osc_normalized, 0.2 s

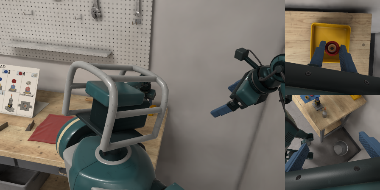R 322 -155 490, 15 67 -73, 94 12 31, 110. L 684 489 70, 37 15 -92, 37 -93 0, 31. Base. Camera -285 -411 811, 63 62 -46, 72 -70 4

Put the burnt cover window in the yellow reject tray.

[0.000, 0.000, 0.000, 0.000, 0.000, 0.000, -1.00, -0.002, 0.004, -0.017, 0.000, 0.000, 0.000, 0.62, 0.000, 0.000, 0.000]
